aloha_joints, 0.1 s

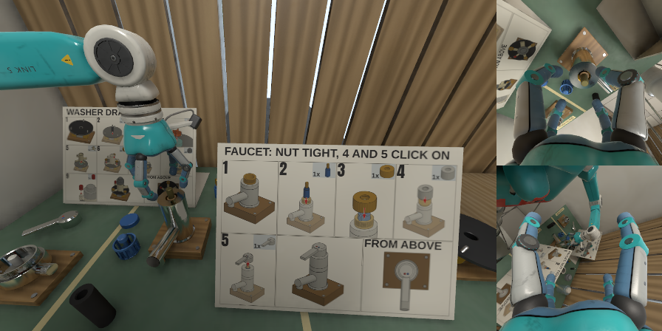R joints 57 45 -9 117 123 -82 58, 322 -105 560, -23 87 -43, 93 33 18, 126, tips 0 -73 123, 72 0 123, 0 72 123, -72 0 123. L joints 41 60 -49 118 -111 92 -16, 376 286 181, 0 0 -100, 25 -97 0, 66, tips 0 39 123, 40 0 123, 0 -40 123, -40 0 123. Torso joints 579. Base. Camera 161 29 396, 80 28 -52, 33 -94 0
[0.708, 1.053, -0.860, 2.066, -1.931, 1.608, -0.281, 0.52, 0.000, 0.039, 0.123, 0.040, 0.000, 0.123, 0.000, -0.040, 0.123, -0.040, 0.000, 0.123, 0.999, 0.787, -0.162, 2.046, 2.149, -1.426, 1.018, 1.00, 0.000, -0.073, 0.123, 0.072, 0.000, 0.123, 0.000, 0.072, 0.123, -0.072, 0.000, 0.123, 0.579, 0.000, 0.000, 0.000]

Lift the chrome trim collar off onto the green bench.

[0.686, 1.006, -0.901, 2.034, -1.998, 1.572, -0.276, 0.53, 0.000, 0.040, 0.123, 0.040, 0.000, 0.123, 0.000, -0.040, 0.123, -0.040, 0.000, 0.124, 0.999, 0.787, -0.162, 2.045, 2.149, -1.426, 1.018, 1.00, 0.000, -0.073, 0.123, 0.072, 0.000, 0.123, 0.000, 0.072, 0.123, -0.072, 0.000, 0.123, 0.579, 0.000, 0.000, 0.000]
